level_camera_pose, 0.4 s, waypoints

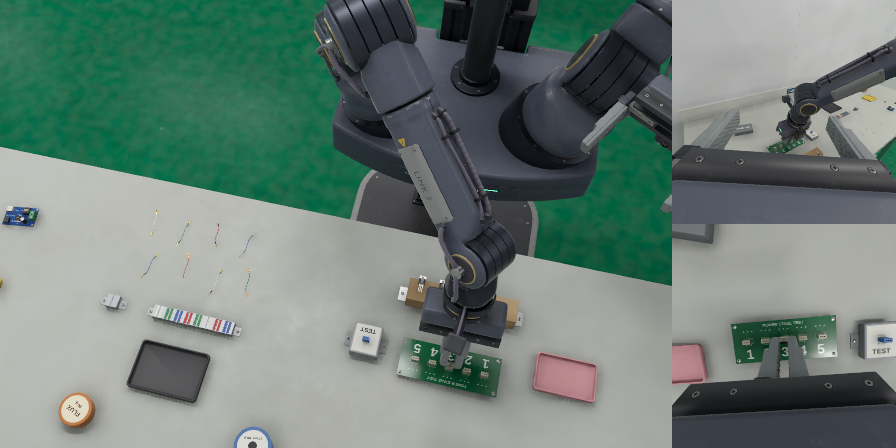R 142 1060 340, -7 95 -29, -97 0 24, 9. L 338 783 484, -73 16 -67, -67 4 74, 110. Camera 1102, -2 88 47, 100 3 0
R535765335493595471403500524009 L584696371427516433433504574110

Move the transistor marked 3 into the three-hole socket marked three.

R535767335493595471403500524000
